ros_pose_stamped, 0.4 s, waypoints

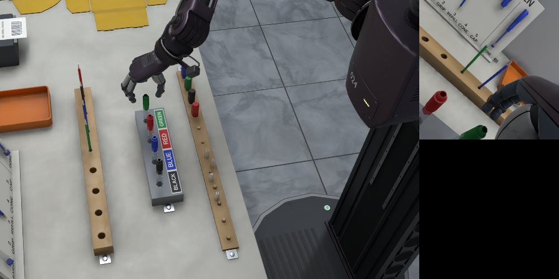R 511 -218 125, 1 -2 -100, 100 -5 1, 44, tips 13 11 105, 20 68 105, 5 68 106, -8 34 55, -17 33 50. Base. Camera 670 664 1146, -21 -57 -80, -96 27 6
pose: {position: {x: 0.5106, y: -0.2177, z: 0.1253}, orientation: {x: 0.726, y: 0.688, z: -0.003, w: 0.008}}
gripper: {position: 0.0443}
thumb: {thumb_x: 0.0129, thumb_y: 0.0110, thumb_z: 0.1047}
index: {index_x: 0.0201, index_y: 0.0676, index_z: 0.1055}
middle: {middle_x: 0.0051, middle_y: 0.0681, middle_z: 0.1059}
ring: {ring_x: -0.0079, ring_y: 0.0336, ring_z: 0.0552}
little: {little_x: -0.0174, little_y: 0.0327, little_z: 0.0499}
base: {forward: 0.0000, left: 0.0000, turn_left: 0.000}

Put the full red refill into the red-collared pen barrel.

pose: {position: {x: 0.5106, y: -0.2180, z: 0.1520}, orientation: {x: 0.726, y: 0.688, z: -0.001, w: 0.000}}
gripper: {position: 0.0445}
thumb: {thumb_x: 0.0129, thumb_y: 0.0111, thumb_z: 0.1047}
index: {index_x: 0.0201, index_y: 0.0677, index_z: 0.1054}
middle: {middle_x: 0.0051, middle_y: 0.0685, middle_z: 0.1058}
ring: {ring_x: -0.0080, ring_y: 0.0335, ring_z: 0.0552}
little: {little_x: -0.0172, little_y: 0.0327, little_z: 0.0501}
base: {forward: -0.0002, left: 0.0000, turn_left: 0.000}
